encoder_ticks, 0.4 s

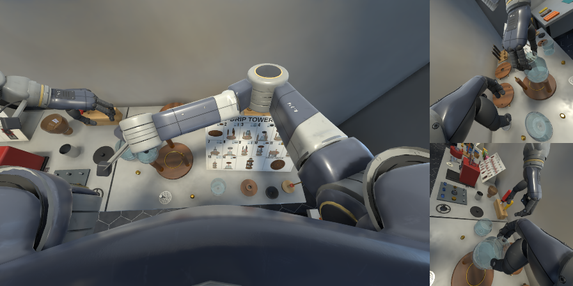R joints -18 75 -88 92 40 -71 63, 311 247 289, 3 5 -100, 61 79 6, 46, tips 15 13 124, 24 73 125, 6 74 126, -10 43 56, -22 42 51. L joints 87 89 -96 87 129 -72 -79, 402 372 313, 2 -5 -100, -33 94 -5, 44, tips 15 -17 124, 24 -76 125, 6 -76 125, -10 -41 66, -21 -39 60. Torso joints 709. Base. Head -3 66. Camera 93 0 767, 41 -2 -91, -5 -100 0
1845,2906,1043,3097,2506,1239,2761,46,15,13,124,24,73,125,6,74,126,-10,43,56,-22,42,51,3043,3065,952,3041,3516,1223,1147,44,15,-17,124,24,-76,125,6,-76,125,-10,-41,66,-21,-39,60,709,0,0,2048,2015,2798

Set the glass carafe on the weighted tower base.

1948,2867,998,3151,2451,1230,2811,31,17,32,121,22,65,124,6,64,123,-11,43,56,-21,41,52,3044,3064,951,3040,3516,1223,1145,44,15,-16,124,24,-76,125,6,-76,125,-10,-40,66,-21,-39,59,710,0,0,2048,2015,2797
